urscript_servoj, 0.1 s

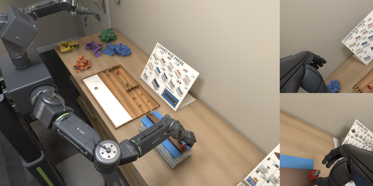R joints 55 73 -62 81 57 -53 46, 556 -526 189, 2 4 -100, 86 -50 0, 30, tips 13 18 105, 20 61 105, 5 60 105, -8 34 55, -18 33 50. L joints 138 79 -115 113 83 -64 31, 512 345 452, 20 -2 -98, -98 9 -20, 81, tips 13 10 103, 18 -89 104, 3 -90 105, -11 -90 102, -24 -88 86. Torso joints 861. Base. Camera 69 -852 1082, 39 58 -71, 83 -56 0
servoj([0.9547, 1.2798, -1.0768, 1.4187, 0.9994, -0.9261, 0.8114]) # right
rq_move(161) # right
set_thumb([0.013, 0.018, 0.105]) # right
set_index([0.020, 0.061, 0.105]) # right
set_middle([0.005, 0.060, 0.105]) # right
set_ring([-0.008, 0.034, 0.055]) # right
set_little([-0.018, 0.033, 0.050]) # right
servoj([2.4003, 1.3720, -2.0067, 1.9699, 1.4495, -1.1162, 0.5473]) # left
rq_move(0) # left
set_thumb([0.013, 0.010, 0.103]) # left
set_index([0.018, -0.089, 0.104]) # left
set_middle([0.003, -0.090, 0.105]) # left
set_ring([-0.011, -0.090, 0.102]) # left
set_little([-0.024, -0.088, 0.086]) # left
set_torso([0.861])
set_base([0.000, 0.000, 0.0000])

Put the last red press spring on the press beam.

servoj([1.0068, 1.3000, -1.0436, 1.4497, 1.0320, -1.0106, 0.7756]) # right
set_little([-0.018, 0.033, 0.049]) # right
set_base([0.000, 0.000, 0.0001])
